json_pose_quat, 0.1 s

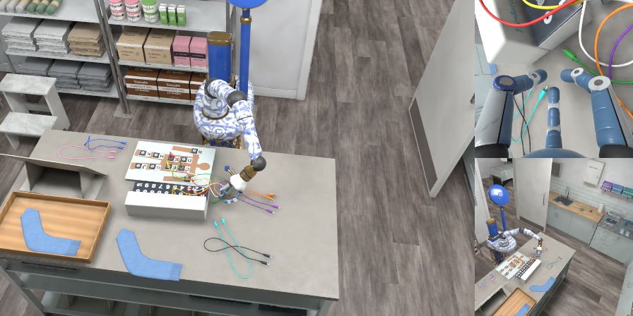R 662 130 72, 34 -61 -72, -35 63 -70, 23, tips 0 -20 146, 17 10 147, -17 10 147. Base. Camera 1857 306 1796, -64 -6 -76, -11 99 1
{"arm": {"position": [0.662, 0.130, 0.072], "rotation": [0.093, -0.232, 0.897, -0.365], "gripper": 0.023, "thumb": [0.000, -0.020, 0.146], "index": [0.017, 0.010, 0.147], "middle": [-0.017, 0.010, 0.147]}, "base": [0.000, 0.000, 0.000]}

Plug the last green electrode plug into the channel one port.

{"arm": {"position": [0.662, 0.127, 0.070], "rotation": [0.090, -0.233, 0.899, -0.361], "gripper": 0.024}}
